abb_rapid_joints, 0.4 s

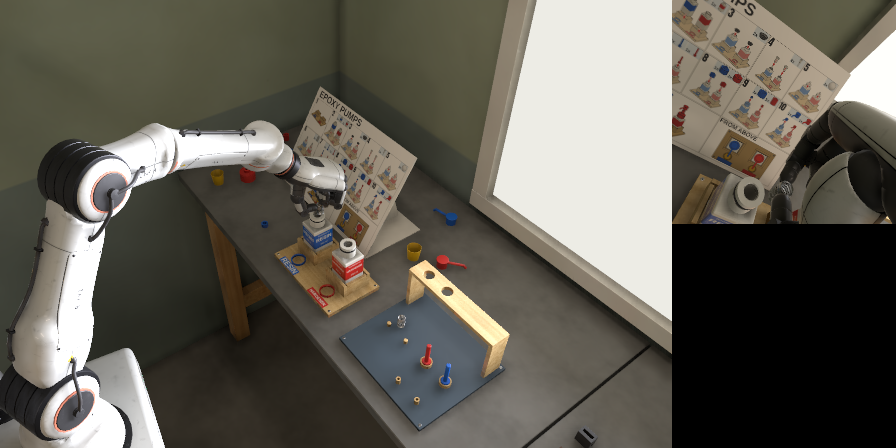R joints -30 25 94 -47 35 49, 691 309 997, 5 0 -100, 100 1 5, 5, tips 24 47 154, 26 82 156, 9 64 89, -14 60 79, -31 60 72. Torso joints 525. Base. Camera 241 -658 1942, 33 65 -68, 89 -46 -1
MoveAbsJ [-30.4,24.9,94.5,-47.4,35.2,49.0], vmax, fine, tool0;
g_MoveTo 4.9;
Set_thumb [23.9,47.0,154.5];
Set_index [25.8,82.0,156.3];
Set_middle [9.4,64.3,88.9];
Set_ring [-14.4,60.2,79.2];
Set_little [-31.3,59.7,71.9];
Set_torso [525.3];
Set_base [0.0,0.0,0.0];

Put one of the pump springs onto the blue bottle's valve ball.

MoveAbsJ [-32.9,28.2,91.9,-52.2,38.2,56.0], vmax, fine, tool0;
g_MoveTo 0.0;
Set_thumb [25.9,52.9,152.5];
Set_index [26.7,76.7,154.0];
Set_middle [9.4,64.3,88.8];
Set_ring [-14.7,60.6,79.0];
Set_little [-30.7,59.7,71.7];
